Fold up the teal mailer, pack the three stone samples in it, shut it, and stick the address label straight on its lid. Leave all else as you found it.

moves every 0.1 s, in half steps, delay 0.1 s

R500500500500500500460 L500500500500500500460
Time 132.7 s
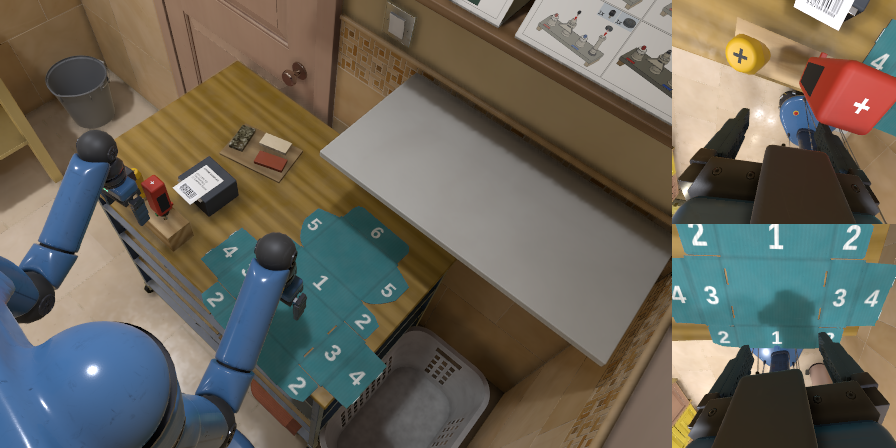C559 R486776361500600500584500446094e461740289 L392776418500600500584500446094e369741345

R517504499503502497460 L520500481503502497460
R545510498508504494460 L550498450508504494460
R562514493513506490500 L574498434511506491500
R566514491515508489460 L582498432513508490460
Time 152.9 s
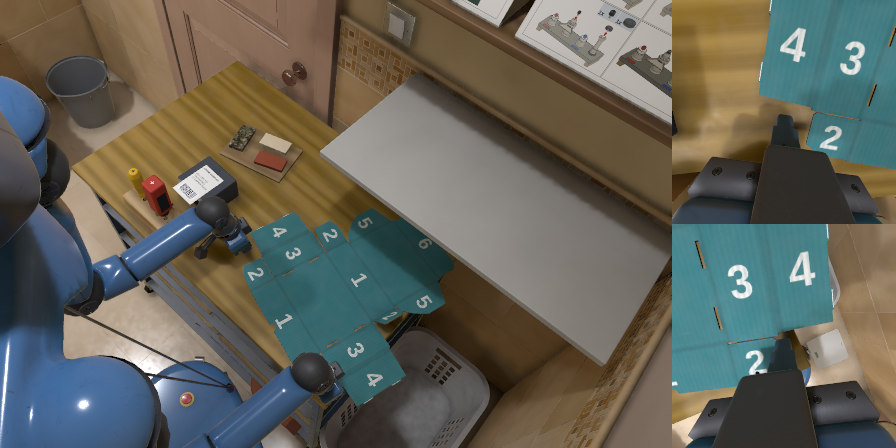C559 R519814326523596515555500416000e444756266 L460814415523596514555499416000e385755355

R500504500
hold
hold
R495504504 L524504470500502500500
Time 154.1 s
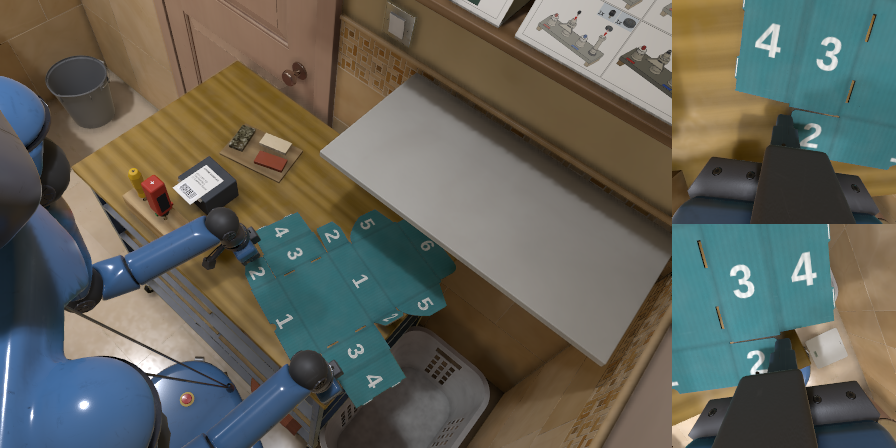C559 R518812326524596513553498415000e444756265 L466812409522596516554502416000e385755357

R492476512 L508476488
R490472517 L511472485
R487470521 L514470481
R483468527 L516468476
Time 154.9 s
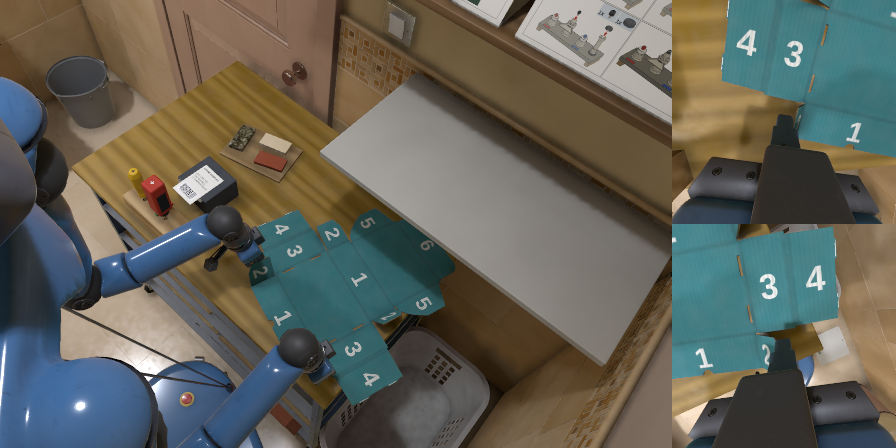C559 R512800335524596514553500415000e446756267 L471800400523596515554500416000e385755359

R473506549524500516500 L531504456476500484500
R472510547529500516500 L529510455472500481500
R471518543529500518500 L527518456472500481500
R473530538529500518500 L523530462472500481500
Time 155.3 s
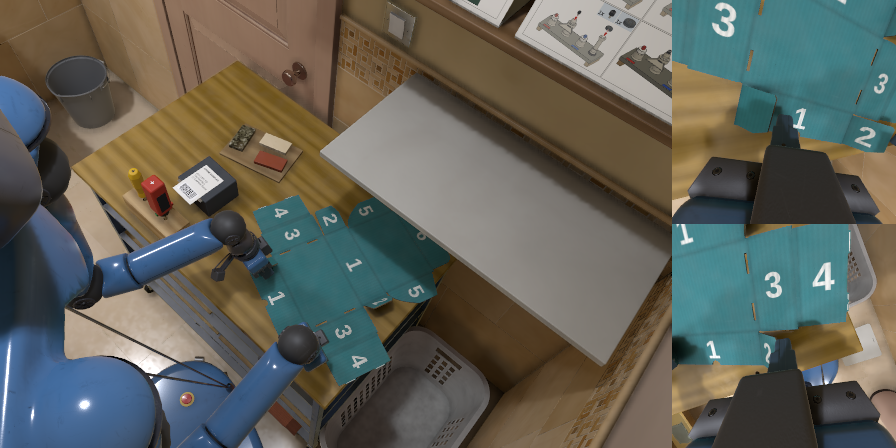C559 R506802345513594531552520417000e447756267 L478802390534594498553479417000e385756359

R479538533527498517500 L519536468475500482500
R486536523515500511500 L516536476485500489500
R491530515 L511530485
R495520509 L506520493
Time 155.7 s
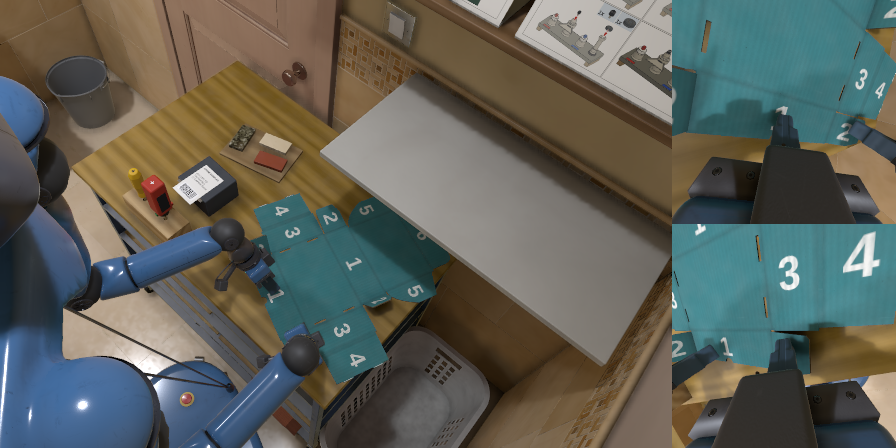C559 R502810352504589545549537421000e446756266 L482810383543589485550462422000e384755358

R499506507 L506506498
R514474522500500496500 L528470505502500499500
R532448543501502493500 L554440518504500498500
R550452557501502493500 L552444550506498498500
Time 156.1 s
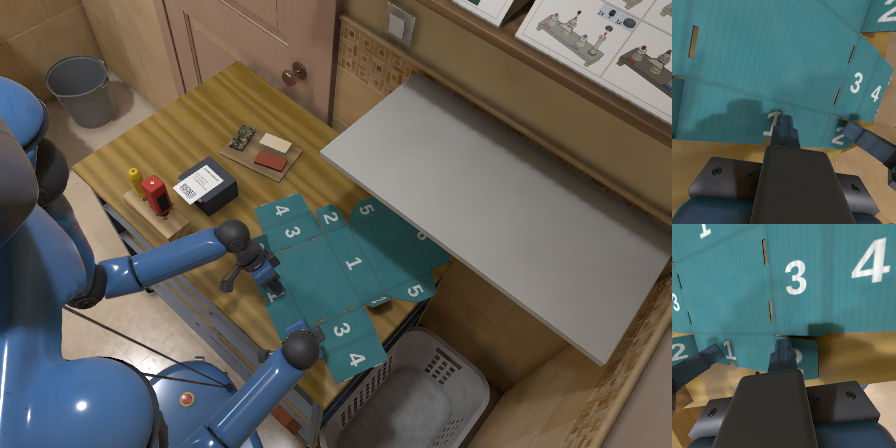C559 R503807356506589545550536421000e447756268 L486807384543589485550463421000e386756360

R563472560501502493500 L537464580505498496500
R572490561501502493500 L522480597505498496500
R576502556501502491500 L514486605507498495500
R576506555502502490500 L514498605507496497500
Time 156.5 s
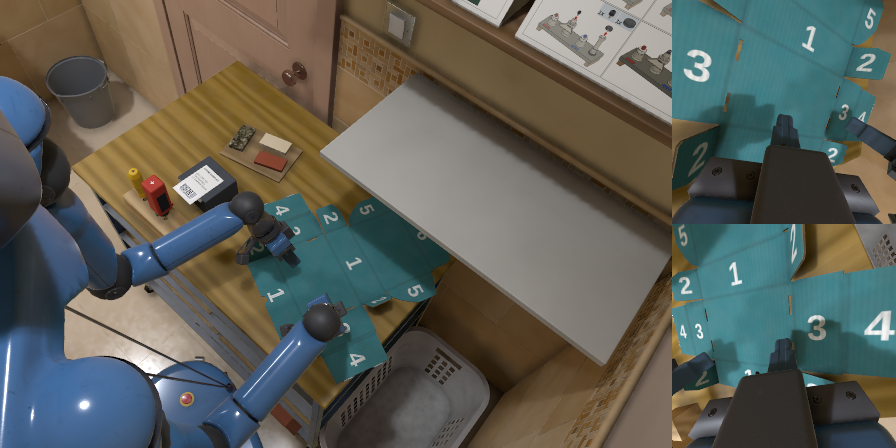C559 R518802369511588546550535421000e457755280 L494799401546588489550464421000e398756365

R576508555503504492500 L520506602507496497500
R577512554501504493500 L525514600506498498500
R571520550501502491500 L531522598505498496500
R548530536501502491500 L542534588507498495500
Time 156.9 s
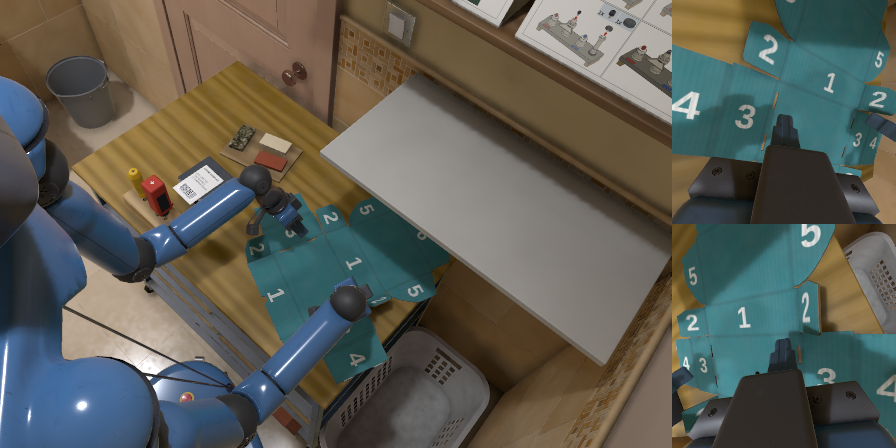C559 R535805381518587546551532420000e470751293 L499801424549587494550466420000e408755374

R523536518501504493500 L550542572507496497500
R509536505502502495500 L547538549507496497500
R501530497 L536528528507498495500
R498514496 L519516509
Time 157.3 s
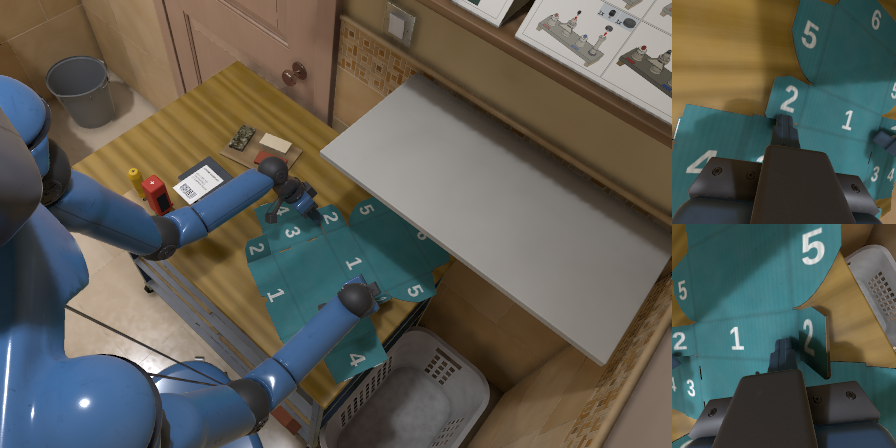C559 R540812385522586547551531420000e475748298 L509810439551586498551468420000e419751385

L507506501
hold
hold
hold
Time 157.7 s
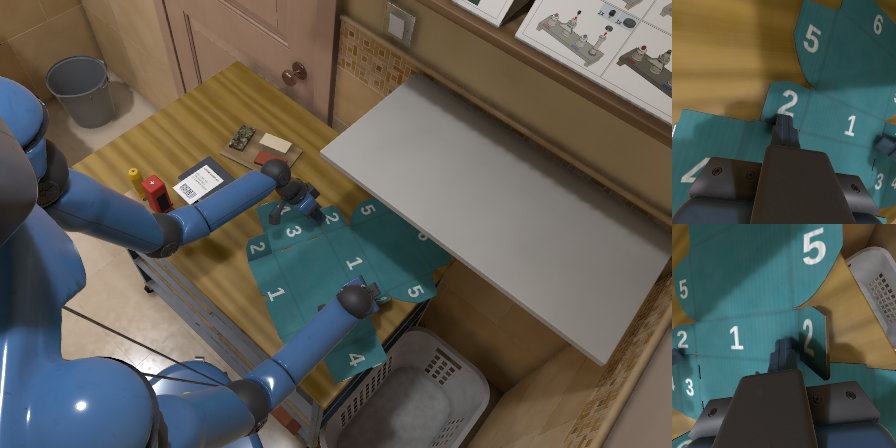C559 R540812385523585548551531420000e475748299 L510811439552585500551469420000e421750387

hold
L496498480
L492498460
L490498452
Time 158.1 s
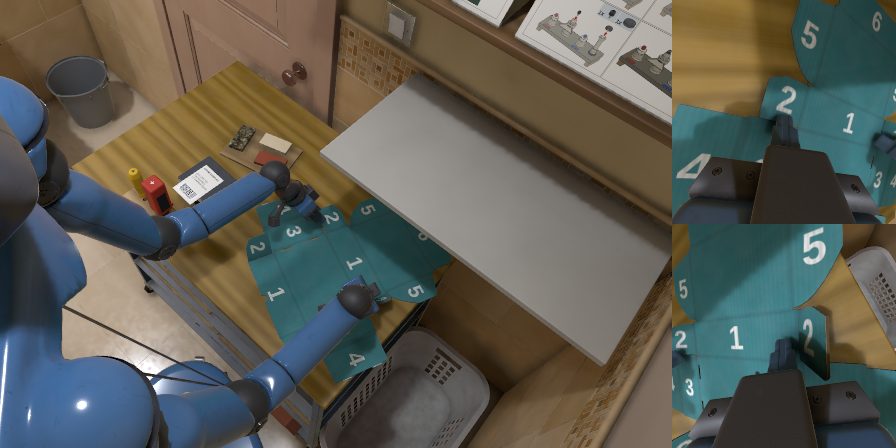C559 R540812385523585547551531420000e475748298 L510811436552585500551469420000e420750385

L490498452
L491498454
L493502457
R498512496 L495514474
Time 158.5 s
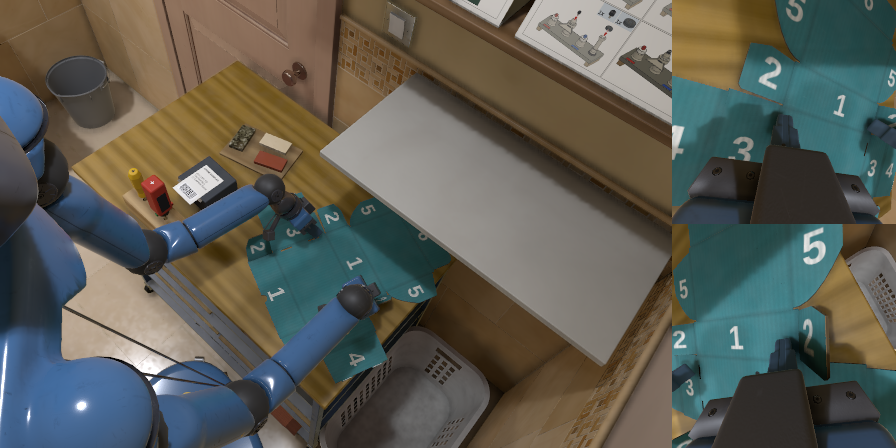C559 R540812385523585548551531420000e475748298 L507810426552585500551469420000e414753378

L500524489
R502512490498498501500 L502518490500496500500
R509512481498494501500 L504510479500494500500
R517514469496490502500 L507510460499492503500
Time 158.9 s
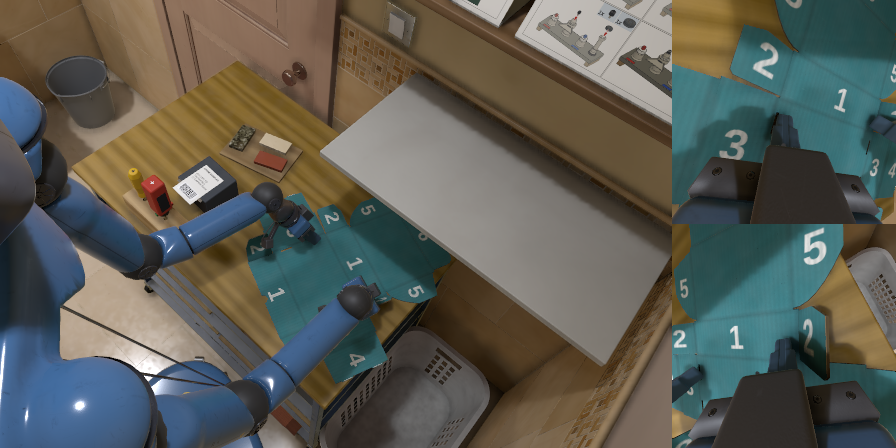C559 R540812384522585548552531421000e475748298 L507812423553585502552469420000e412754376

R523514457496488502500 L509510446499488503500
R525514452499488503500 L510512437498488501500
R524514455498488501500 L508512438496488502500
R519514463496490502500 L507512451496490502500
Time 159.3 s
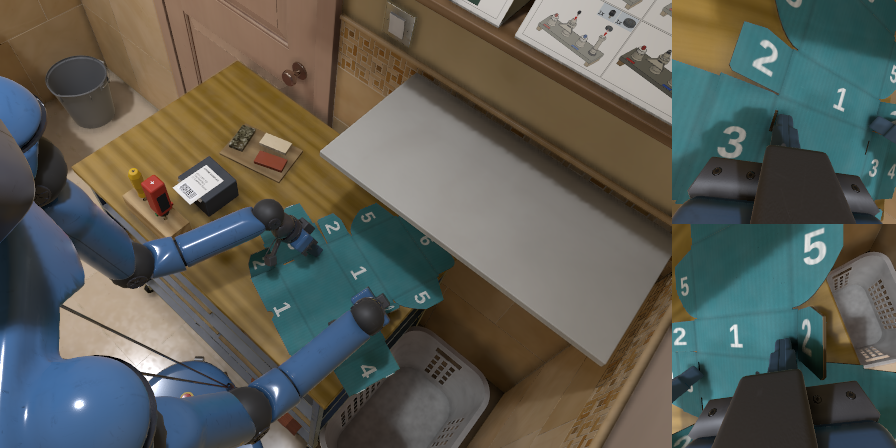C559 R545812377518585550559532426000e476749295 L508812412553585506559469425000e409755371

R514514472496494502500 L507514466496494502500
L505512481
R503512492 L501508491
R500496496 L500494496
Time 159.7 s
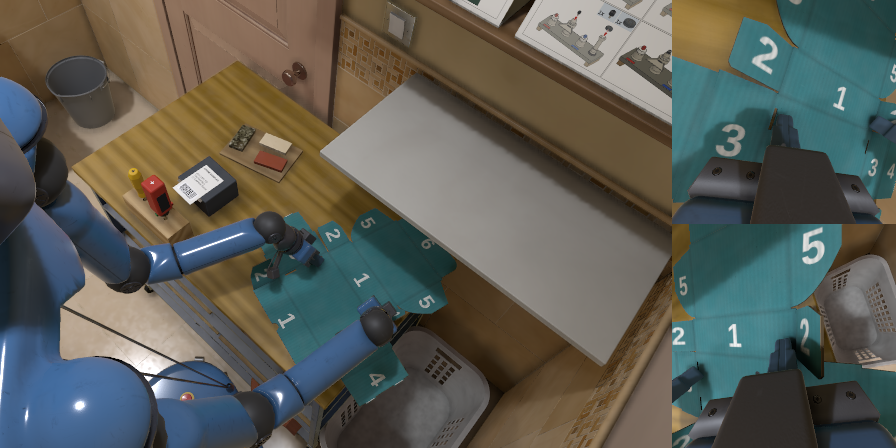C559 R547812373516585550562531428000e478749293 L509812407552585508562469428000e407755369

R496482495496500500540 L498480501
R475480493488502498540 L480476530497502499500
R449486493479504496540 L456482560497504497500
R437490495474506496540 L446488573497506497500
